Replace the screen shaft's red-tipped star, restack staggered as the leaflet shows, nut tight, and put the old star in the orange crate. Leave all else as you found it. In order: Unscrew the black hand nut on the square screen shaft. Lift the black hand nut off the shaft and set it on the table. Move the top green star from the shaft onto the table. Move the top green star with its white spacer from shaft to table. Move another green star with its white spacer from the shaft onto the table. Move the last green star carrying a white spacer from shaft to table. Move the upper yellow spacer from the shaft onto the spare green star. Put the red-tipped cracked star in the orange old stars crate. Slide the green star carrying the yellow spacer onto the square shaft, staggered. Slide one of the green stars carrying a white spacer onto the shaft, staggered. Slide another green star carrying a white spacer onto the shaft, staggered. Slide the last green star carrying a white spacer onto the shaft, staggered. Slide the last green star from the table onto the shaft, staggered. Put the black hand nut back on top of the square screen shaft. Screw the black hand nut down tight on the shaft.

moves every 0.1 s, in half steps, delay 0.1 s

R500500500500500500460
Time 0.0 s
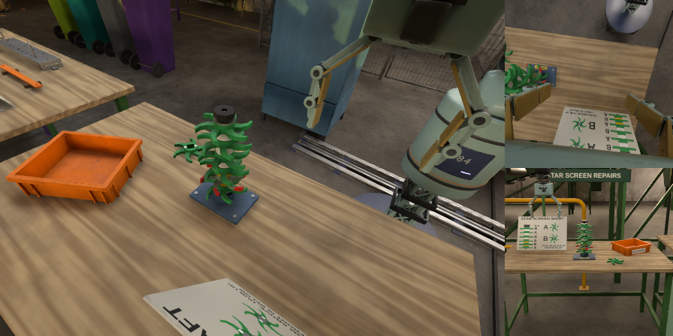C542 R553556334500600500584500446176e633402385

R500490500500500500460
R500476500500500500460
R500460500500500500460
R500448500500500500460
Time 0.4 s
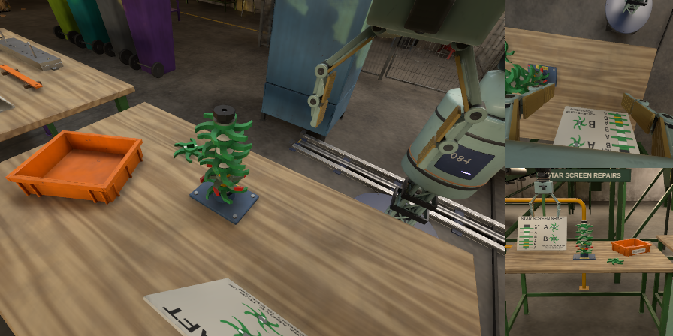C542 R552551334500600500584500446149e636400386

R502450500500500500460
R500462500500500500460
R498480498500500498460
R500492500500500498465
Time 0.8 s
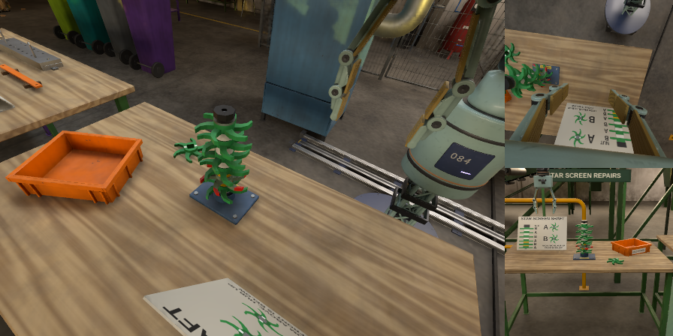C542 R553542333500600500584500446091e639398388

hold
hold
hold
B500497500
B500489500
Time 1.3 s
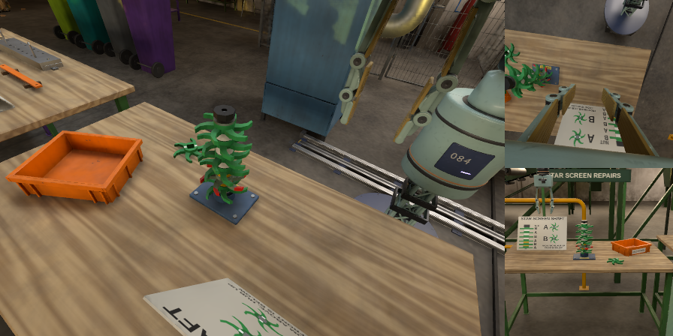C542 R553542334500600500584500446071e638398389

B500477500
B500466500
B501456501
B501449501
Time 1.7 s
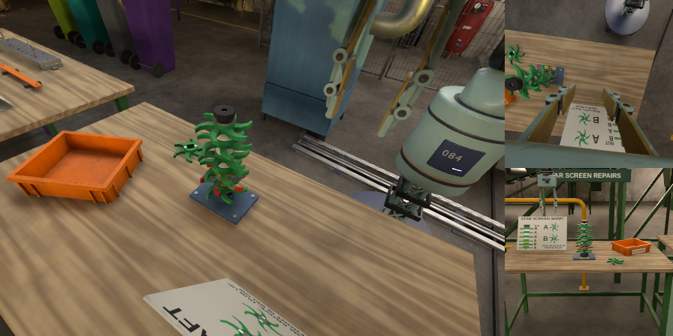C542 R543542340500600500584500446071e627398396

B500444501
B500441500
B500439500
B501440501
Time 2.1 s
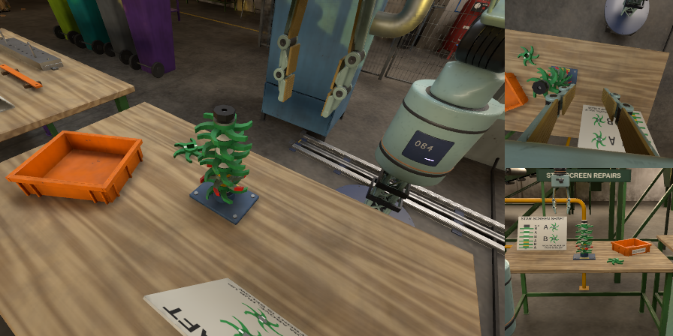C542 R522542353500600500585500447071e605398409

B501444501
B500449500
B500457500
B500465501
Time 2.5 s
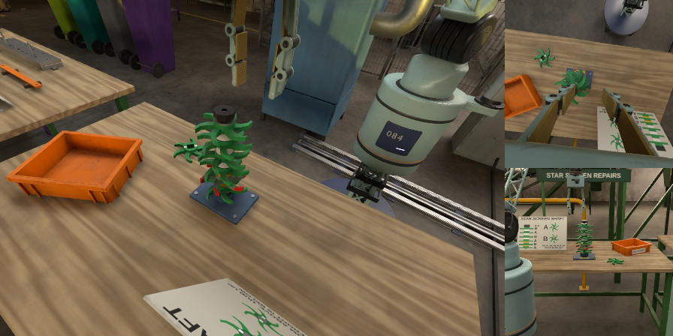C542 R501542365500600499585499447071e585398421

B500476501
B500487500
hold
hold
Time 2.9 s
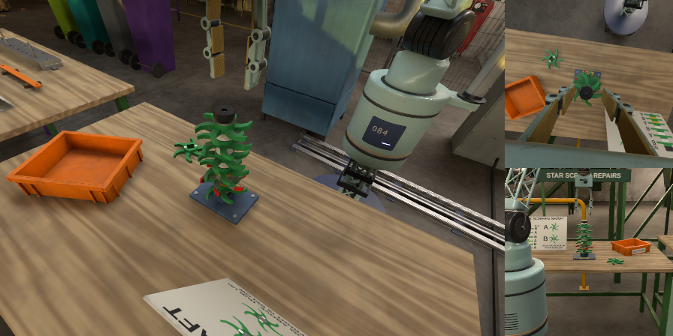C542 R494542370501600499585499447071e579398425

hold
hold
hold
hold
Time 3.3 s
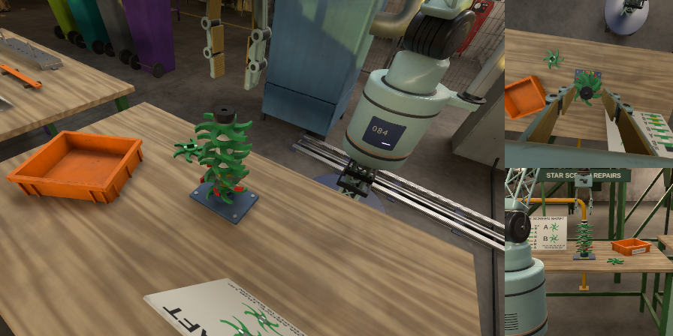C542 R494542370500600500585500447071e580398425

R498500500500520500500
R498500498500544500500
R498500496502562500500
R496500496502574500500
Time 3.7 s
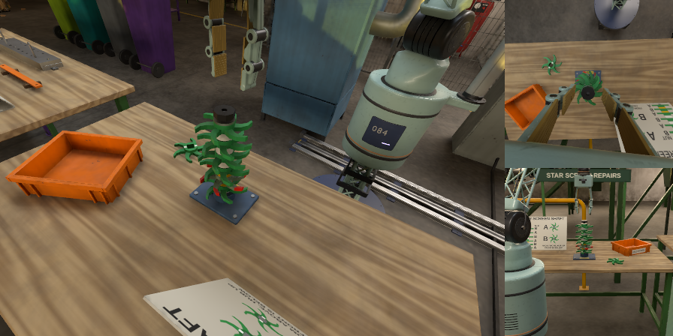C542 R494542369500600500565500424071e580398424

R494500494500580500500
R494500496498580500500
R496500496500580500500
R496500496500580500500
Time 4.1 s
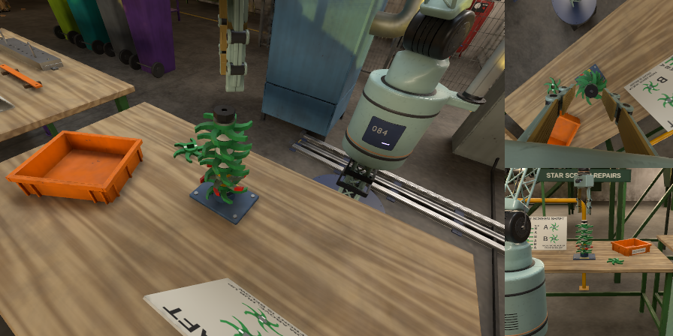C542 R493542368500600500509500400071e579399424

R496500496500580500500
R496500496500580500500
R496502496500580500500
R496502496500580500500
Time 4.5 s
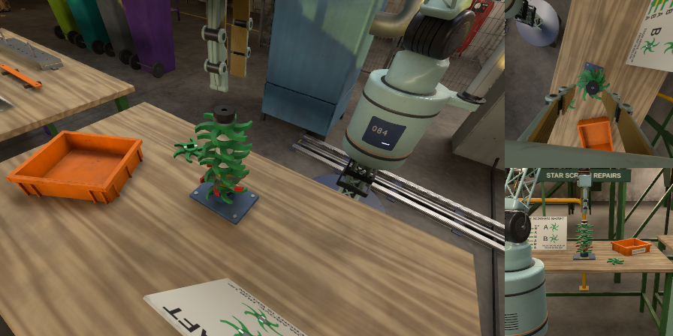C542 R492542367500600500449500414071e578399423

R496502496500580500500
R496502496500580500500
R496502496500580502500
R496502496500576502500
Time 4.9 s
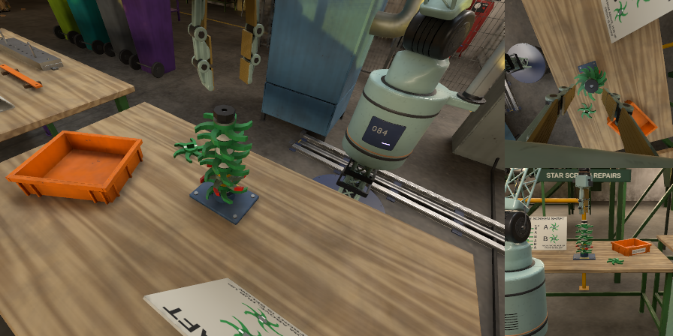C542 R491543366500600500408500461071e577400422

R498504496500564500500
R496504496500552500500
R498504498500546500500
R498506498500540500500
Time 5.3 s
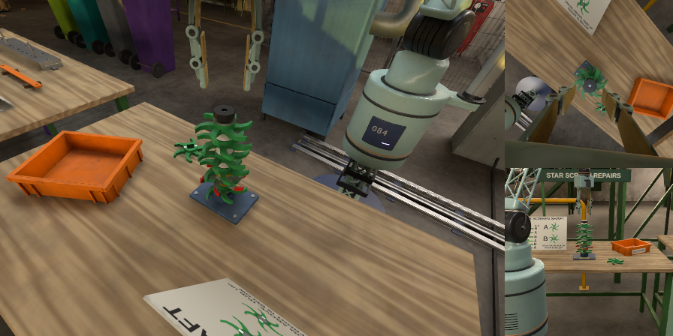C542 R491543365500600500400500504071e576401421

R498512498498534500500
R498514498498528500500
R500508500500516502500
R500504500
